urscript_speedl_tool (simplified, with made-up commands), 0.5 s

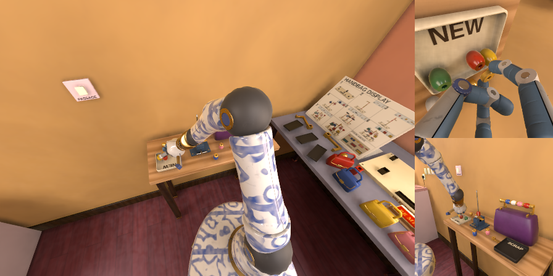R -211 624 434, -66 73 17, -71 -68 18, 28, tips 0 28 102, 16 7 148, -18 9 149. Camera 675, 0 76 66, 100 0 0

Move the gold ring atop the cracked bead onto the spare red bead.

speedl(in_tool([0.005, -0.015, 0.009, 0.00, 0.00, 0.00]), a=5)
rq_move(232)
set_thumb([0.000, 0.000, 0.000])
set_index([0.000, 0.000, 0.000])
set_middle([0.000, 0.000, 0.000])
